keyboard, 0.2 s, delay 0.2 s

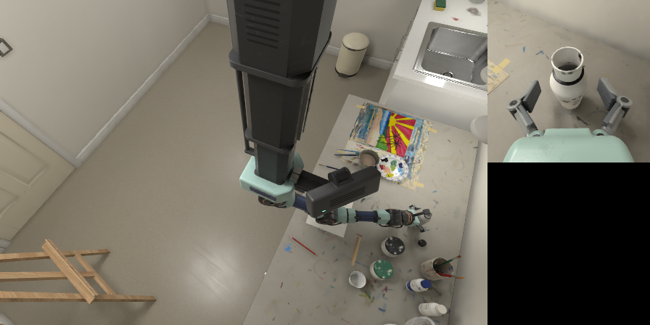R 799 1382 407, 86 50 11, 12 0 -99, 96. Base. Camera 1451, -6 87 48, 100 7 0

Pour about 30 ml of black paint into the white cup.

> x41
